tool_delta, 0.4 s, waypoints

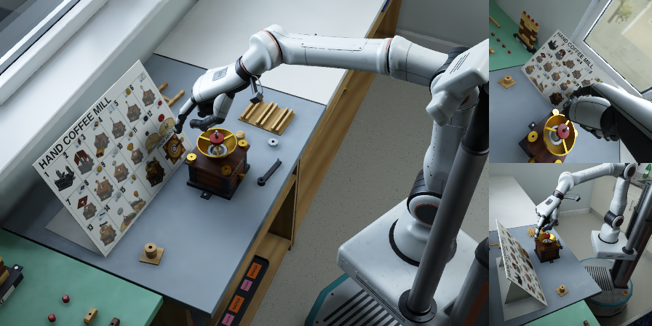R -80 1199 1196, 0 100 0, -98 0 18, 0, tips 48 114 133, 41 159 171, 8 57 93, -15 53 87, -32 52 83. Base. Camera 1389, 0 74 67, 100 1 0

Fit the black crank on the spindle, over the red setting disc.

R501489498501499501500t499498501i500497501m500501498r501501497l501501494 B500500500
